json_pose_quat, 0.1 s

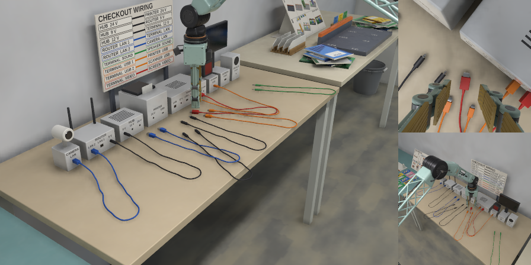R 975 1 864, 0 -1 -100, 52 -86 1, 54. Base. Camera -14 1279 1567, 54 -70 -47, -80 -60 -1
{"arm": {"position": [0.975, 0.001, 0.864], "rotation": [0.004, 0.963, 0.268, 0.000], "gripper": 0.054}, "base": [0.000, 0.000, 0.000]}

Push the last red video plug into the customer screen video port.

{"arm": {"position": [0.975, 0.001, 0.840], "rotation": [0.003, 0.967, 0.256, -0.001], "gripper": 0.035}}
